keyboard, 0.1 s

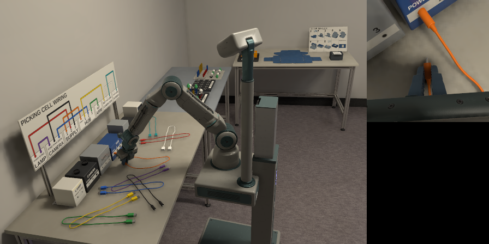R -408 965 1513, -33 89 32, 70 0 72, 11. Base. Camera 980, -3 44 90, 100 8 0

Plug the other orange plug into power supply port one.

> r14 s3 q1 x11
